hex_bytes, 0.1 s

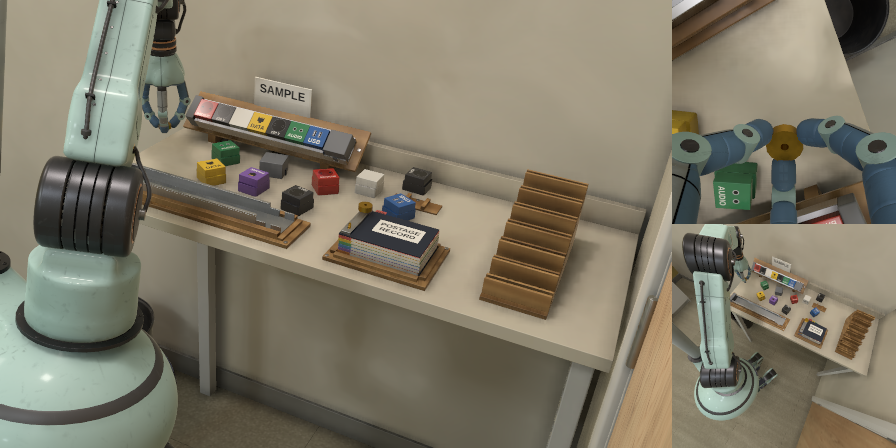R -311 610 1453, 0 100 1, -16 -1 99, 20, tips 0 -17 147, 16 10 147, -16 9 146. Base. Camera 698, 4 49 87, 100 -7 0

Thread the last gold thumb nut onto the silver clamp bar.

74F7287DB80780677FF768008167EE7ED7F97F38187F27EC800800800
